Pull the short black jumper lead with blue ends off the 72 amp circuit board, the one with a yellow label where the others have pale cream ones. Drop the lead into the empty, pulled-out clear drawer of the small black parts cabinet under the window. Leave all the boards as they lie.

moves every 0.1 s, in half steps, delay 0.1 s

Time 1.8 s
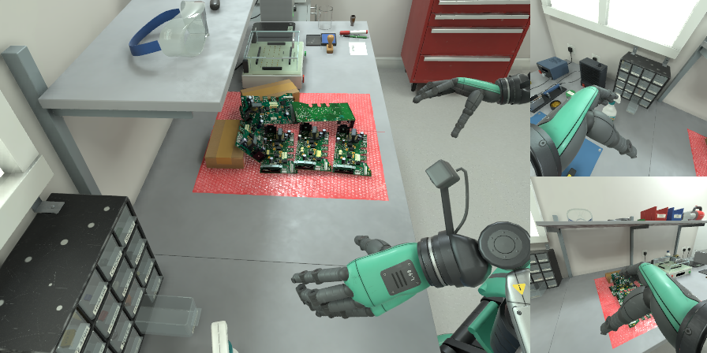C544 R598631441428563471438461568096t515488623i521606624m504606625r487607622l472604602e700678446 L522617333459568561582499557096t515512623i521394624m504394625r487393622l472396602e576627246

hold
R500506502 L500506502
R498524502e506516504 L498522504e506516502
R498542502498500500500e509530511 L496540504498500500500e512536507
R498556504498500498500e507544515 L498554504498500498500e513554509
R498552504e507544513 L498552502e516558507
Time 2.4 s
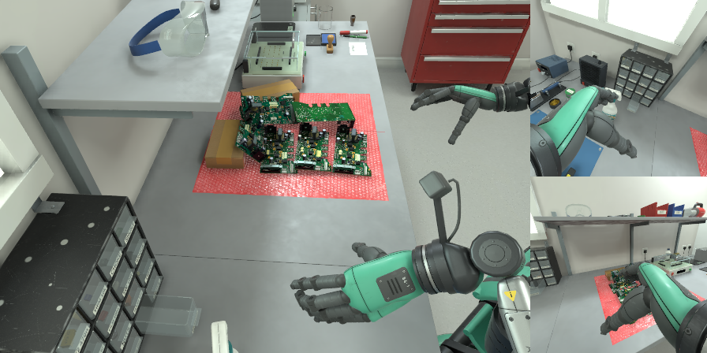C544 R597640441429564471438462568096t515488623i521606624m504606625r487607622l472604602e702684447 L522625334459568560582499557096t515512623i521394624m504394625r487393622l472396602e578634247

R500544500e507540513 L500544498e514558507
R502532494e503532518 L504532494e511554509
R504514494502500502500e498518524 L506516494502500502500e507544511
R504500496e501504516 L504502496
Re502496504
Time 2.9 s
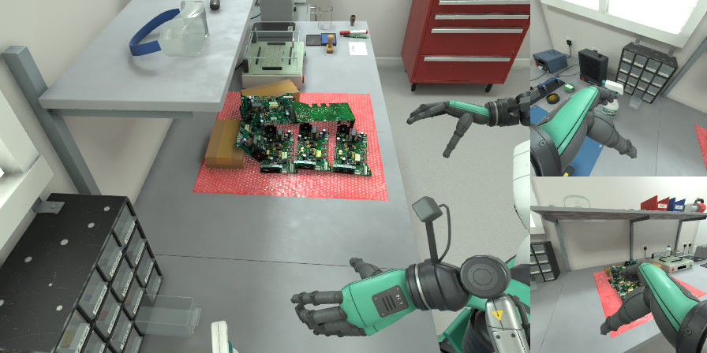C544 R597646441428563471438460568096t515488623i521606624m504606625r487607622l472604602e703690452 L522632334458567561582499557096t515512623i521394624m504394625r487393622l472396602e581646249

hold
hold
hold
Lm500501500
Li498500500m500515500r500508501l500501501
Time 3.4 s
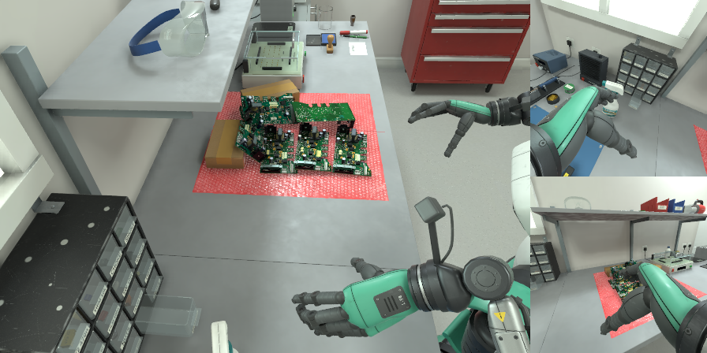C544 R598646441428563471438461568096t515488623i521606624m504606625r487607622l472604602e703690452 L522632333459568561582499557096t515512623i521394624m504395625r487393622l472396602e581646249

L500500498i496500500m500547485r500538496l502520507
Li495500500m501555465r502563471l505552498
L500500500m502542453r502553450l507562471
Li498500500m502517464r502526452l505541452
Lr501505473l502514462
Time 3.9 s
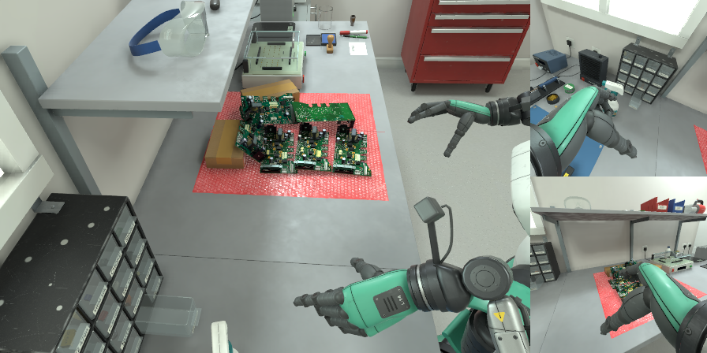C544 R598646441428563471438460568096t515488623i521606624m504606625r487607622l472604602e703690452 L522632333459568561582499557071t515512623i516396624m506455580r489460576l479462578e581646249

Ll500500482
hold
Rt505503501i500503499 Lr500500498
Rt534524502i501513494m500508499r500503499
Rt557554489i503522488m500522494r499512496l498504497
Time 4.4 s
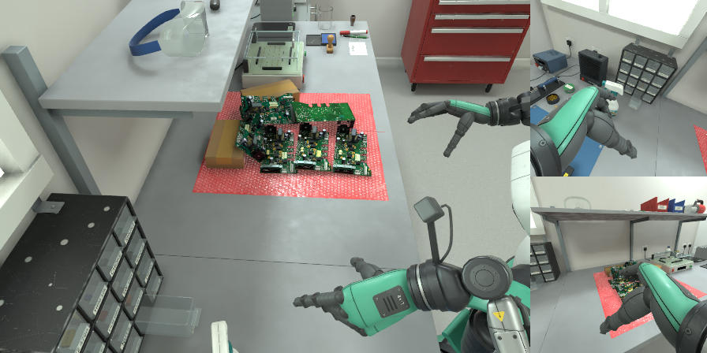C544 R598646441428563471438461568096t536500625i522613621m504611625r487608621l472604602e703690452 L522632333459568561582499557072t515512623i515395624m506456574r490460566l478462560e581646249

Rt553580469i505531477m500535486r497525488l494507495
Rt515588454i504525479m500532484r496528484l491513489
Rt485566461m501521486r497519486l490516486
Ri501507493m501512489r498510491l494511489
Rt489509496i499500500m500505495
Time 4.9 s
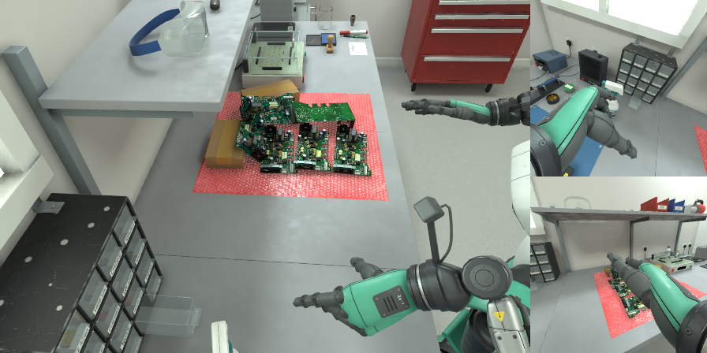C544 R598646441428563471438460568030t561601576i526640601m505651604r483640603l462619591e703690452 L522632333459568561582499557072t515512623i515395624m506456574r490460566l478462560e581646249

Rt496495505i494479516m499483512r500493506l499501499
Rt494480512i491445528m499428519r502453519l501480512
Rt483467511i493421521m501399486r505412499l509440509
Rt472457502i498431506m503419457r506414461l515424480
Rt472462496i500459497m502464458r505450450l513445458
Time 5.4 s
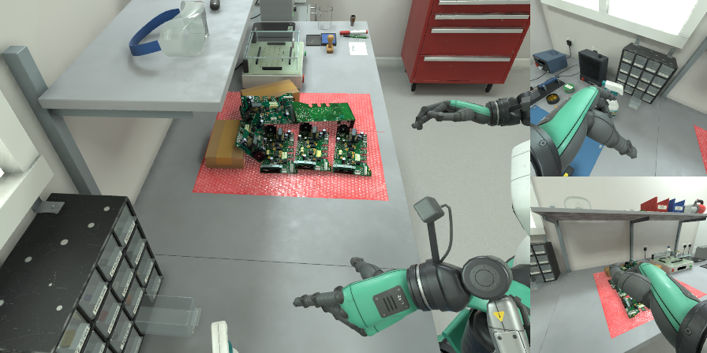C544 R598646441428563471438461568000t543570588i517564628m505551598r488553603l469558599e703690451 L522632333459568561582499557072t515512623i515395624m506456574r490460566l478462560e581646249

Rt479475493i501485497l509480464
Rt491490497i500495499m500498493
Rt495497496i500498499m500500494r500500494l501500495
R496500504t499498498i500498499r500500495l500501496 L495504508500504500500t500495501i500505501e486504501
R487504511502498498500t498499498i500498500m500500498 L484514525498512500500t500489501i500510501e468508504
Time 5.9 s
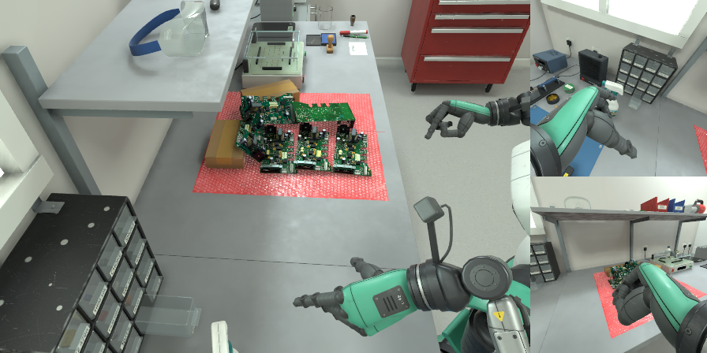C544 R597646441428563471438461568000t522545581i517548624m506544575r490540567l478538561e703690451 L522633334459568561583499556070t515511623i515396624m506456574r490460566l478462560e580646249

R476510522506494498500t499499499 L475524546498522500500t500488501i500512501
R468518532506492498500i500499500 L468532562496530500500t500489499i500513495
R463522538508490497500 L469534570496536500500t500490494i500513488
R461522539510490497500i500501500 L477532575496538502500t500488487i500513483
R461522537510490497500i500501500 L483528577496538506500t501489484i501510488
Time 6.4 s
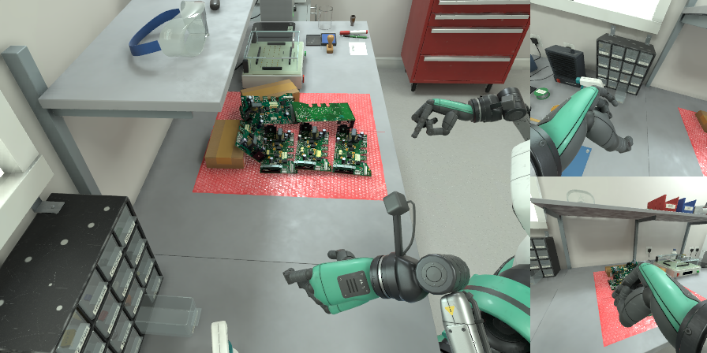C544 R588651450433568470431458559000t521544580i517547624m506544574r490540566l478539560e698691453 L515641352479570568596500529035t516489616i516421611m506456574r490460566l478462560e568647251

R461520537510490497500 L488526579495538508500t501490488i501510494
R461520537512488497500i500500501 L494526584493536508500t501488494i501510499
R461520539512488499500i500500501 L498524588493536510500t500490498i501512500
R461520539512490499500 L500524592493536512500t501489499i501510500
R463520538510490497500 L504524592491534511500i501505500
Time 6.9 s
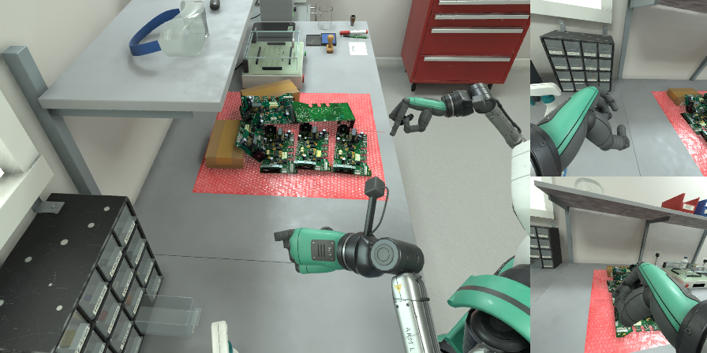C544 R579657459437572470425454548000t521544580i518547624m506543574r490540566l478539560e689692455 L515647372494573568600508499014t517475607i517436608m506456574r490460566l478462560e551647260

R461518537510490497500 L507524597489534513500t501495500i501503500
R461520537512490499500 L509524599489532515500t500497500i500501500
R461520537512492499500 L511526601487532515500t500499498i501509496m500500499r500499499l501499499
R463520538512492499500 L515526603485530515500t500502500i500501500m500501500r500499500e413568624
R461520537512492497500 L517526605485530515500t500499500i500501500e432562634
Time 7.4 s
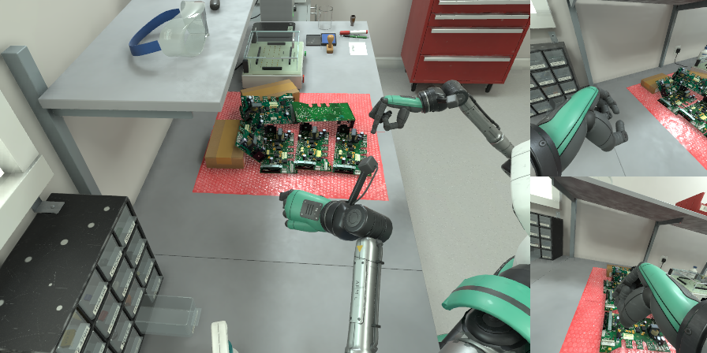C544 R569662469442576472420452536000t521544580i517548624m506543574r490540566l478539560e680691456 L518654397504581559593518469005t517469606i519442606m506456574r490460565l479461559e527659285

R463520538512494499500 L519526606485528517500t501490497i501506497m500500498r500500499l500500499
R463522538510494499500 L519532606483528517500t500499500i500498500m500499500r500500501l500500501
R463522538510494499500 L521530606483528517500t500500501l500500501
R461520535512494499500 L521530606481526517500r500500501
R461522535512494499500 L521532606481526517500m500500501
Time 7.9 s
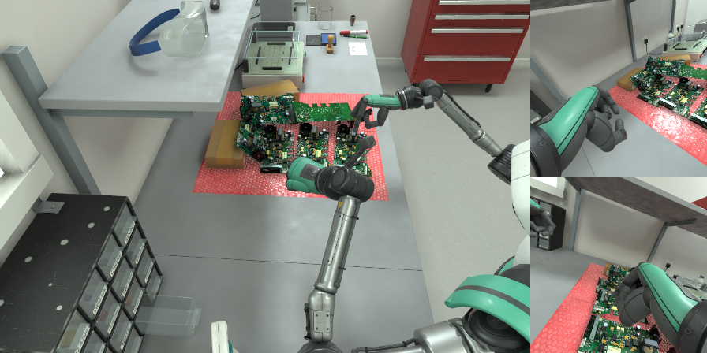C544 R559668479445580476417451526000t521544580i517548624m506543574r490540566l478539560e669689457 L523662424505590544579524443004t518467606i518439607m506456574r490460566l479461560e519669318

R463522536512496499500 L519534606481526517500
R463522538510496499500 L519536604481524515500e513494597
R463524536510496497500 L519536602481522515500e519490596
R464524534512496497500 L519538602481524515500e525488594
R463524536512496499500 L517542601479524515500e534488593
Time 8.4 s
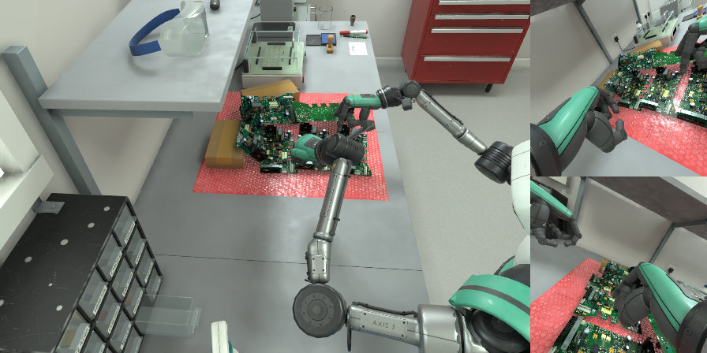C544 R550675489448583482415451517000t521544580i517548624m506543574r490540566l478539560e659685456 L527672451500597525560520423004t518467607i518439607m506456575r490460566l479461560e523668344

R463526536512498499500 L515544601479522515500e542484593
R464526534512498499500 L515546599479522515500e550482592
R466530534512498499500 L513550595477524514500
R468528530512496499500 L512550585477524512500
R472530526510498499500 L507546571479520511500e565476571
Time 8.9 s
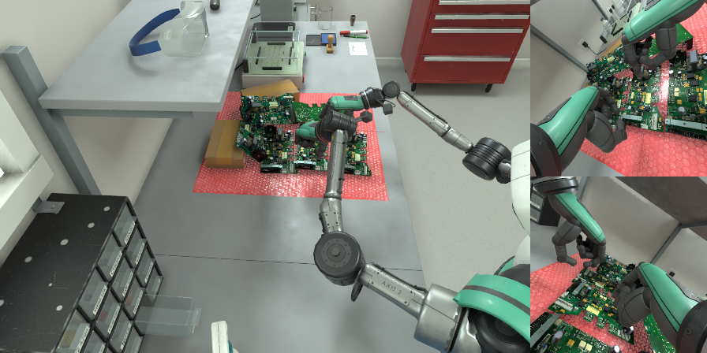C544 R540683498450586489414450508000t521544580i517548624m506543574r490540566l478539560e647680454 L531686477489599502538506408004t518467607i518439607m506456575r490460566l479461560e537663369

R477524520510498499500 L503536548485516509500e552480554
R485522513510498499500 L500522528489512507500e538486533
R492514505 L499514512494508504500
L500504504498504502500
hold
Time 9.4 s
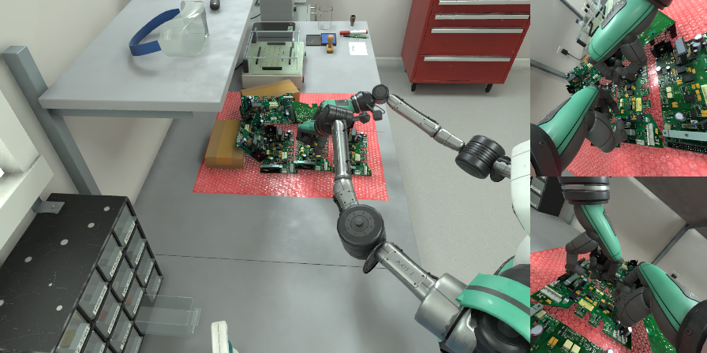C544 R537688501450587493413451505000t521544580i517548624m506543574r490540566l478539560e642677452 L532691482485599496530500405004t518467607i518439607m506456575r490460566l479461560e546660378

L500498498
R502498498500500498500
hold
hold
R508516495 L506512494498500500500
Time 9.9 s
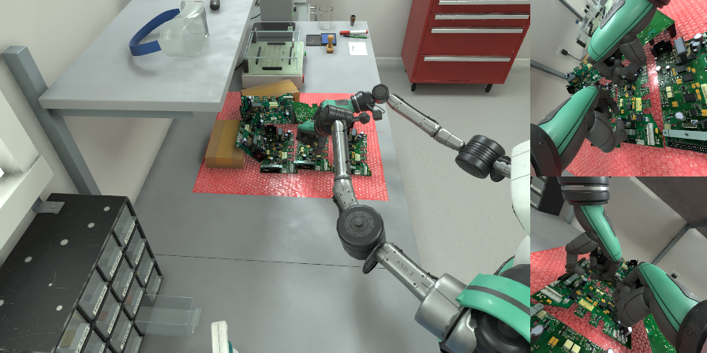C544 R537688501451587493413451505000t521544580i517548624m506543574r490540566l478539560e642677452 L532691482485599496530501405004t518467607i518439607m506456575r490460566l479461560e546660377

R515532489 L515524489
R515546489 L515534489
R509544493 L509536493
R504540496 L504530496
R502532498 L500522498
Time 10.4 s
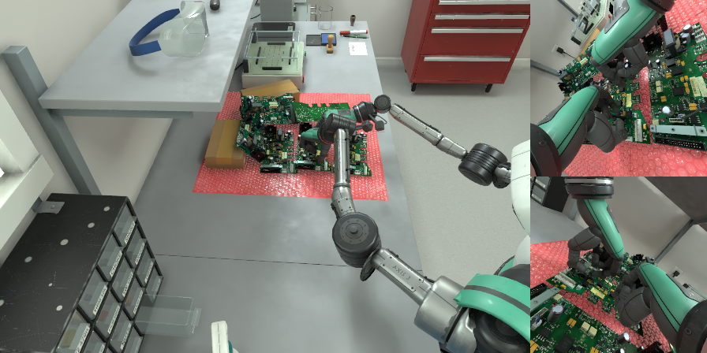C544 R540698499451587493413452505000t521544580i517548624m506543574r490540566l478539560e647685452 L534699480485599495530500405004t518467607i518439607m506456575r490460566l479461560e544665375

R500522498 L500514500
R500516498 L500512500
R500516500500500500500i499503501 L500510500
R498518500 L500508500
R498520500 L498506500
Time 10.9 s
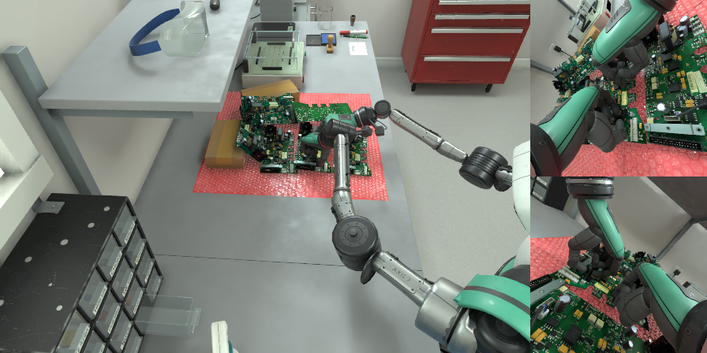C544 R540700499450586493413450505000t521544580i517549625m506543574r490540566l478539560e647686451 L534702480485599495530500405004t518467607i518439607m506456575r490460566l479461560e544666375

hold
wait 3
Ri499500500
Ri500499500 L496502504
L494502504
Ri500497499 Lt499501499
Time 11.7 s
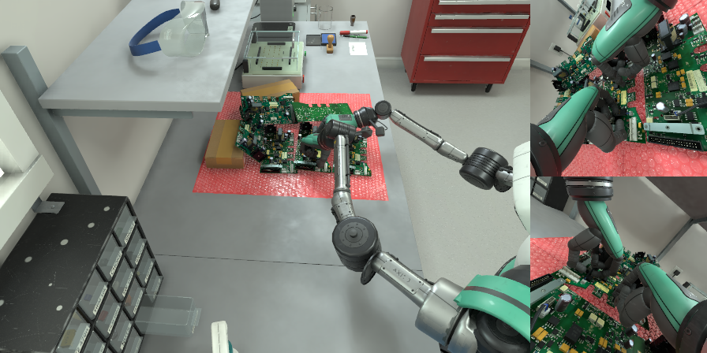C544 R540700499450586493414450505000t521544580i517549625m506543574r490540566l478539560e647687451 L534702480485599495530500405004t518467607i518439607m506456575r490460566l479461560e544666375

Ri501496498 Li499500501
hold
R496520500i501496498 Lt499497500i500502500
R496528500i501495498 Lt500496501i501505500
R496536500
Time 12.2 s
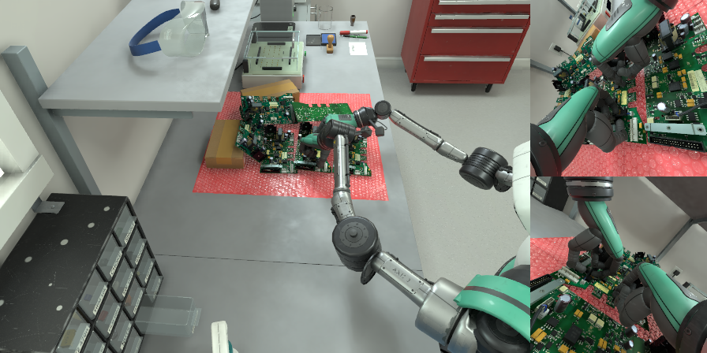C544 R540700499449586493414450505000t521544580i517549624m506543574r490540566l478539560e647687451 L534702480485599495530500405003t518467606i518441608m506456575r490460566l479461560e544666375

R498538500i500496499 Lt499496500i500505500
Ri501494498 Li500500499
Ri501492497 Li500499499
Lt499498500
L496504504t500497500
Ri502491496 Lt499497500
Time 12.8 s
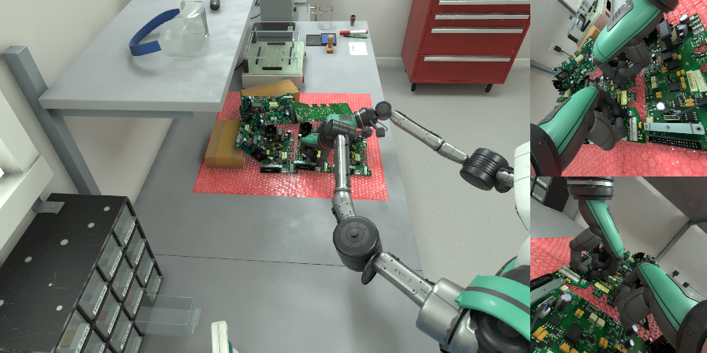C544 R540700499449586494414449505000t521544580i517549625m506543574r490540566l478539560e647687451 L534702480485599495530500405000t518462607i518441608m506456575r490460566l479461560e544666375

Lt499496500
Ri502490496 Lt499496500
R496538500i502489495
Ri502488495 Lt500495496i501507497m500500498r500500499l500500499
Lt501489491i502513492m500500497r500500497l500500497
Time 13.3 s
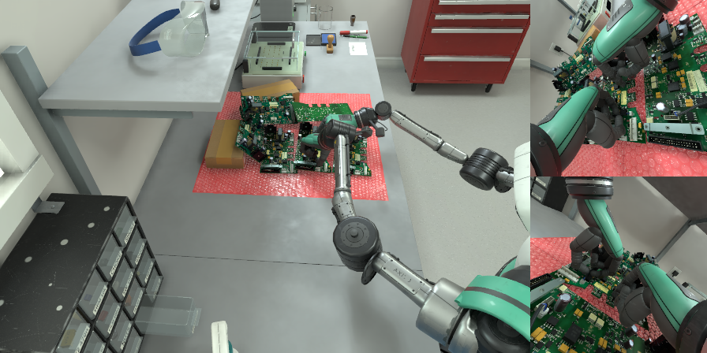C544 R540700499448585494414449505000t521544580i520548625m506543574r490540566l478539560e647687451 L534702480484599495530500405000t518459607i519442608m506456574r490460566l479461560e544666375

Ri499490496 L494500504t502484487i503517489m500500497l501500497
Ri499487494 L496498504t501489492i502512493m500500497r500500497
Ri499489494 Lt501494498i501507497m500500497r500500497l501499497
Ri502490495 Lt501497499i499503499m500500497
Ri501489495 Lt500500501i496500500m500500497r500500497l500500498
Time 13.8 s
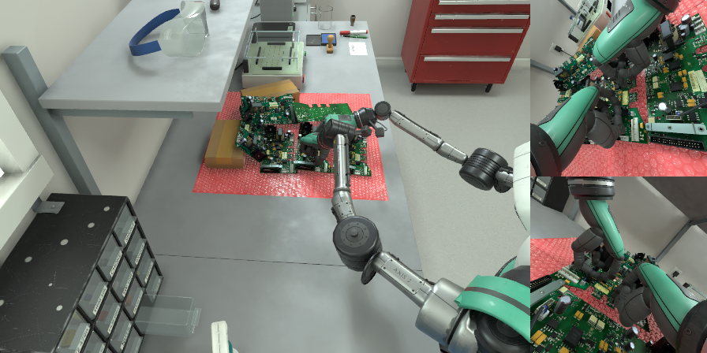C544 R540700499448585494414449505000t521544580i523545624m506543574r490540566l478539560e647687451 L534701480485599495530500405000t517457605i520445606m507456569r490460561l479460555e544666375

L496502502t502500500i499500500r500499498l500500499
Ri498488494 Lm500501500r500499500
Ri499490495 Lm500500502l500500501
Ri500491495 Lr500500502
Ri502492496 Lm500500502l500500502
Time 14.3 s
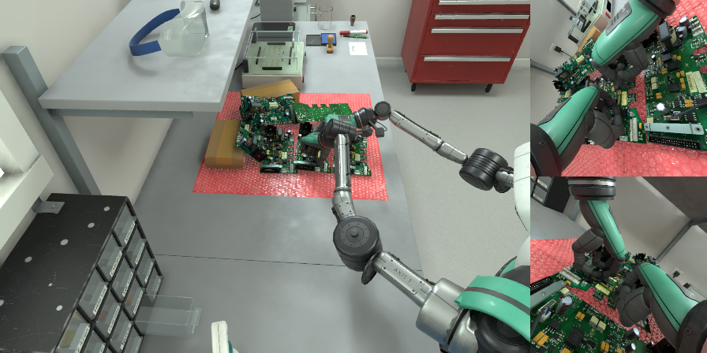C544 R539700498449586493414449504000t521544580i519543623m506543574r490540566l478539560e647687451 L534701480485599495530500405000t518457605i519444607m507456569r490459561l479460555e544666375

Ri501493496 L494502504
Ri500492496 L494500502
Ri503490495 L496496502r500500501
Ri501491496 L496494502
Ri501490495 L496492502
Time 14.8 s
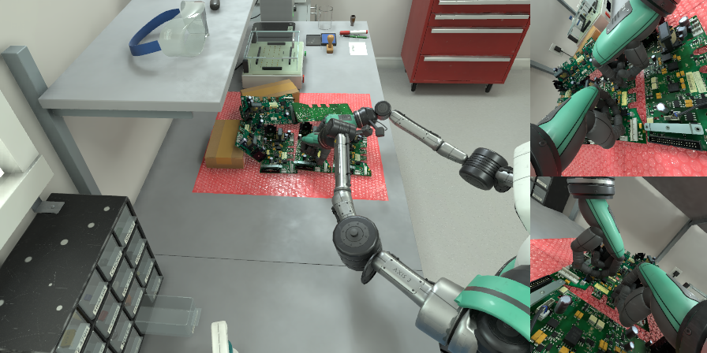C544 R539700498449586493414449504000t521544580i518543623m506543574r490540566l478539560e647687451 L535701480485599495530500405000t518458606i519443608m507457570r490459563l478460556e544666375

L496488504i500503498
L496486504500500502500t500499499
L496484504
L496486504t500497499i501504498
L498496504t500496498r500500499
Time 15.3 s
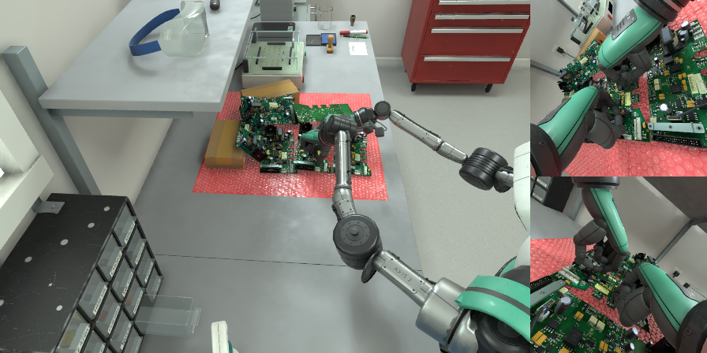C544 R539700498449586494414449504000t521544580i518543623m506543574r490540566l478539560e647687451 L534697479484599495530500405000t518458606i519444607m507457570r490459563l478460557e544664375

L498496506i501504498m500500499r500500498l500500499
L498494506t500495497m500500497r500500497l500500498
L498492504i501505497
L498492504t501494496i501506497m500500497r500499498l501499498
L498492504t501493496m500499498r499499498l501499498
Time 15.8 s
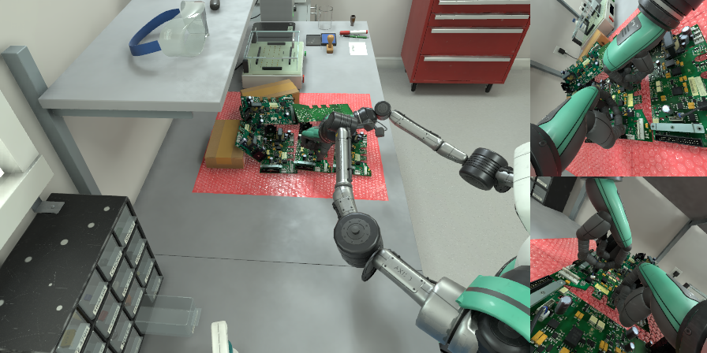C544 R539700498449586493414449504000t521544580i518543623m506543574r490540566l478539560e647687451 L534695479484599495530500405000t518458606i519444607m507457567r490459560l478460554e544663376

L498496506i501507496m500499498l500499498
Lt501492495m500499498r500499498l500499498
hold
hold
L498504504m500500498r500499499l500500499
L498502502
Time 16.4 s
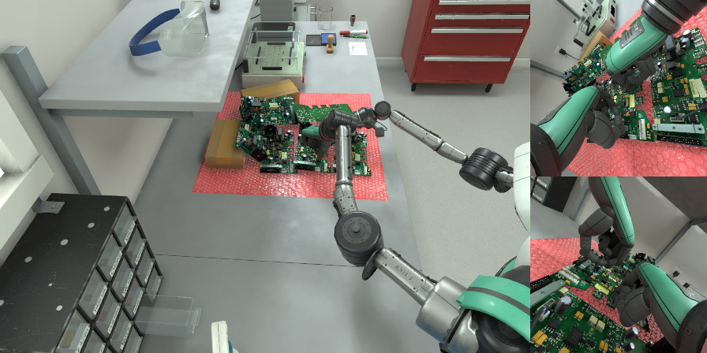C544 R539700498449586493414449504000t521544580i518543623m506543574r490540566l478539560e647687451 L534694480484599495530500405000t518458606i519444607m507455564r490458557l478458552e544663376

R500530504 L490490493496498506500
R500520504 L481476481493494512500
R500506504 L467466456491490517500e472478474
R502490502 L455466433490488521500t501491495i502508496r499500499e455478457
R508470501 L446468418490490521500t501489493i502510495
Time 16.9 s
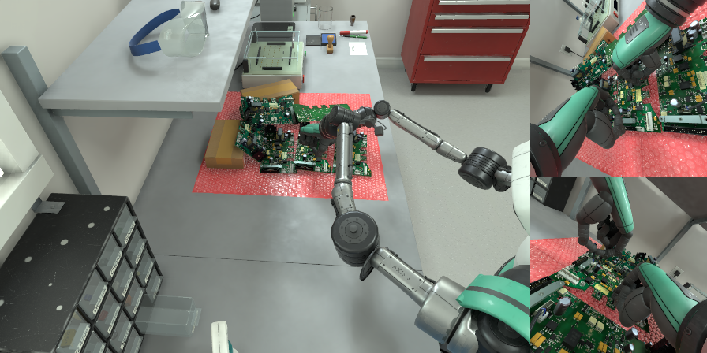C544 R539699499451587493413451505000t521544580i519537620m506543574r490540566l478539560e647686452 L528687471473596489536499407000t518458606i519444608m507455563r490457556l478458551e539659371

R514450497 L446472414490490521500t502487491i502512493
R530440494i498506503e531488516 L446476412491492519500t502486490i502513491
R547442491i498509505 L446482412491492517500t502485489i502514491
R561454490i498509504 L444488412491492517500t502484488i502515490
R565468491i499507503 L444490412491492517500t503483488m500500501
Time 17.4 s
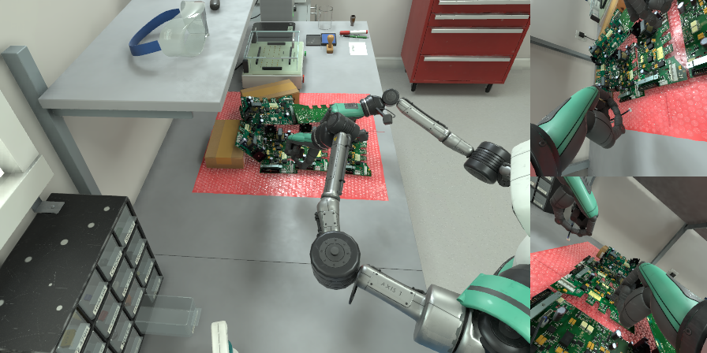C544 R549685497451587493413451505000t521544580i518544623m506543574r490540566l478539560e656685456 L513681448458588480543500410000t518457606i519444608m507455563r489457556l478458551e527658354

R561480490 L442492412491492515500i503516490e469494430
R551484492 L442492412491492515500t503482487i503517489e473492428
R534490494 L442494412493492516500e477496428
R522496496 L442496412493492514500t503485490i503513492m500499499e479502424
L440496412493494514500t503485489e483502423
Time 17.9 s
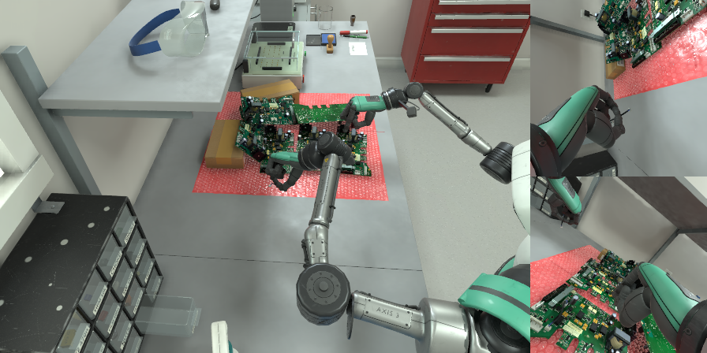C544 R560681496451587493413451505000t521544580i517548625m506543574r490540566l478539560e666688457 L497679424447580471549501413000t518457606i519445608m507455563r489457556l478458551e520657335

L440496414493494514500t502489492i502510494e489502425
R500498500 L442496414495494514500t501491494i501508496e494502421
L442498412495494514500e497504422
L440498412495494512500e501506422
L438496413495494512500e507500422
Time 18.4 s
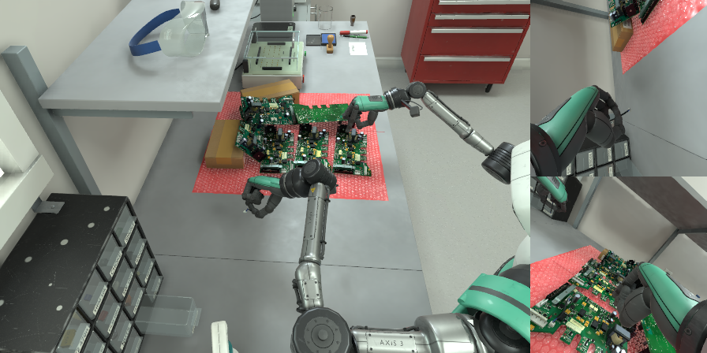C544 R561681496451587493413451505000t521544580i517548625m506543574r490540566l478539560e666688457 L481678401440572465553503415000t518457606i519445608m507454562r489457556l478458551e518658314

L438498415495496512500e511502425
L440498414495496512500
L438500413495494512500
L436498415497494512500
L436498415497496512500
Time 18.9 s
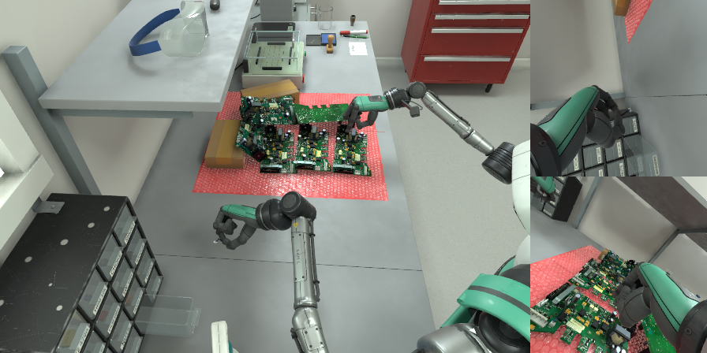C544 R560681496451587493413451505000t521544580i517548625m506543574r490540566l478539560e666688457 L466677381435565460556506417000t518457606i519445608m507454562r489457556l478458551e522659295

L436498415497496512500
L436498415497496512500
L436502417497496512500
L439504426497496512500
L446506434497496512500
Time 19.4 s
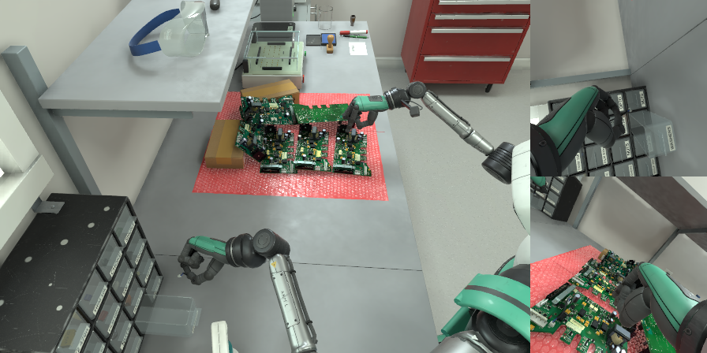C544 R560681496451587493413451505000t521544580i517548625m506543574r490540566l478539560e666688457 L448677358430556456558510419000t518457606i519445608m507454562r489457556l478458551e529659282

L459510451499496512500
L472516468499496510500
L485512485
hold
hold
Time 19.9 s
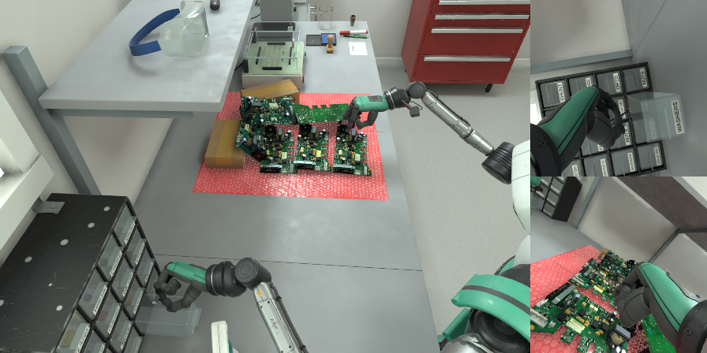C544 R560682496451587493413451505000t521544580i517548625m506543574r490540566l478539560e666688457 L441679350427551454559513421000t518457606i519445608m507454562r489457556l478458551e531659279

L502500500
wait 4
L502498498
L504496498
hold
hold
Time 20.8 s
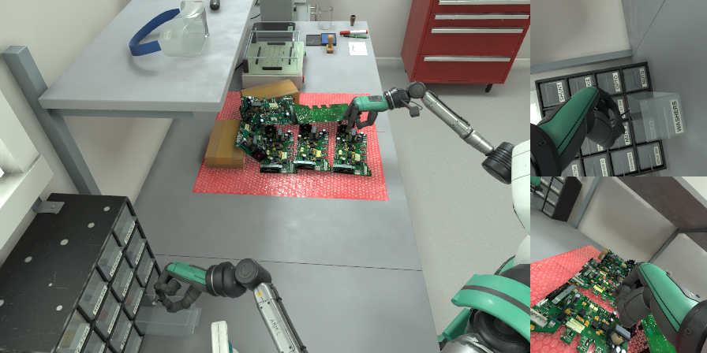C544 R560682496451587493413451505000t521544580i517548625m506543574r490540566l478539560e666688457 L441679350427551454559513421000t518457606i519445608m507454562r489457556l478458551e531659278

hold
Lt501494496i501504498
Lt500499500i500501500
Lt500501500i500499500
Lt500502500i500498500
Lt500503500i500497500
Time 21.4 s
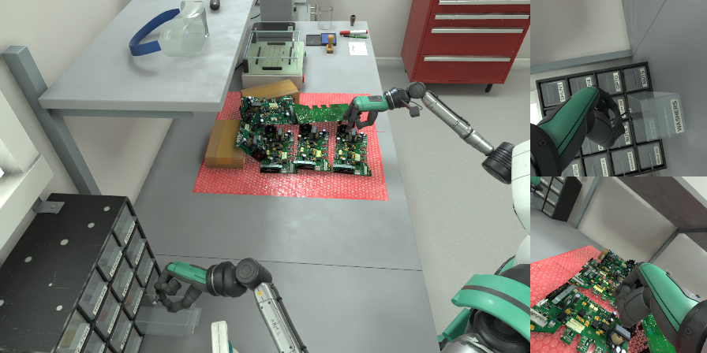C544 R560682496451587493413451505000t521544580i517548625m506543574r490540566l478539560e666688457 L441679350427551454559513421000t518458607i519444608m507454562r489457556l478458551e531659278

Lt500507500i499495500m500501503r500502502l500501502
Lt500512500i499490499m500501506r500501504l501502503
Lt500511501i499493500r501503504l501502506
Lm500500506r500501506l500500504
Lt500503500i500499500m500500505r500500504l500500503
